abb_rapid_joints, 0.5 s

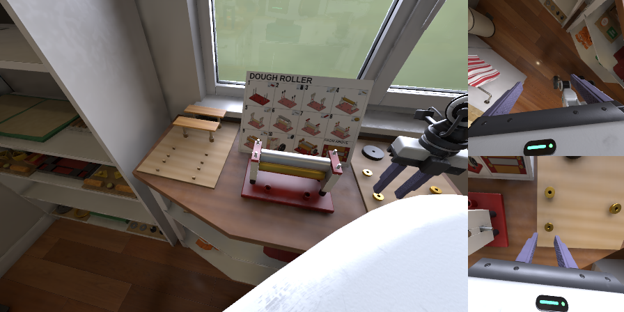R joints 86 127 -92 119 -90 84 -141, 171 -562 937, 0 1 -100, -74 -67 0, 44. L joints 139 73 -124 119 108 -95 51, 360 340 1063, 0 0 -100, 13 -99 0, 128. Torso joints 391. Head -30 45. Camera 140 -41 1363, 61 -35 -71, -50 -87 0
T_ROB_R: MoveAbsJ [86.2,127.1,-92.3,118.6,-90.1,84.4,-140.9], vmax, fine, tool0;
T_ROB_R: g_MoveTo 43.7;
T_ROB_L: MoveAbsJ [138.6,72.5,-123.8,119.5,108.0,-94.9,51.0], vmax, fine, tool0;
T_ROB_L: g_MoveTo 128.0;
Set_torso [391.1];
Set_head [-29.9,45.0];

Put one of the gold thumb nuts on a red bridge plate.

T_ROB_R: MoveAbsJ [86.4,124.2,-97.8,113.7,-92.5,79.2,-142.8], vmax, fine, tool0;
T_ROB_L: MoveAbsJ [138.6,72.5,-123.8,119.5,108.1,-95.0,51.0], vmax, fine, tool0;
Set_head [-29.8,45.0];
